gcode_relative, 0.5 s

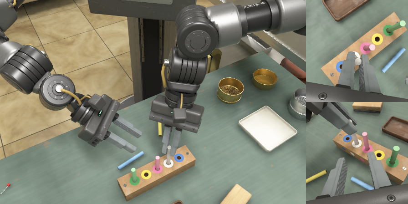R 580 80 104, 8 82 -57, 100 -9 0, 34. L 584 169 98, 42 -7 -90, -17 -98 0, 9. Camera 942 200 674, -65 -13 -75, -18 98 -1

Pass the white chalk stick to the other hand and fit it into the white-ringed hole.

T2 G91 G1 X0.4 Y0.1 Z-14.6 A0.0 B0.0 C0.0 S7.8
